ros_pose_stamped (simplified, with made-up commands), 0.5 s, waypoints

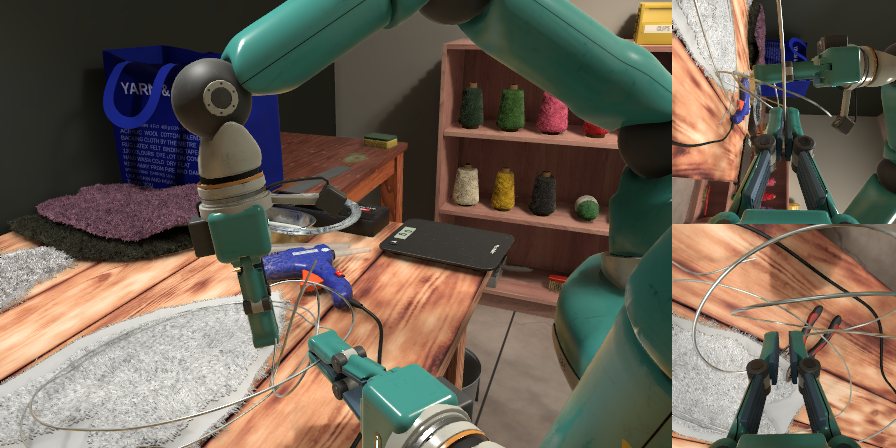R 555 -44 136, -14 11 -98, -7 99 13, 9. L 493 47 165, 47 -88 1, 0 1 100, 0. Camera 504 452 446, -5 -93 -37, -100 6 -2
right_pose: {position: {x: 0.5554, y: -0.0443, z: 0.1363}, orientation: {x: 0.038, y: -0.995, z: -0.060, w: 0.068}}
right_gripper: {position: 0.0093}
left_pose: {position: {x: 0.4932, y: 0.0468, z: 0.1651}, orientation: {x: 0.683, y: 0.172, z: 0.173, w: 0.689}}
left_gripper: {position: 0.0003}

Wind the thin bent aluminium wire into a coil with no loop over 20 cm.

right_pose: {position: {x: 0.5520, y: -0.0515, z: 0.1386}, orientation: {x: -0.197, y: -0.974, z: -0.054, w: 0.094}}
right_gripper: {position: 0.0004}
left_pose: {position: {x: 0.4953, y: 0.0442, z: 0.1634}, orientation: {x: 0.686, y: 0.168, z: 0.171, w: 0.687}}
left_gripper: {position: 0.0000}
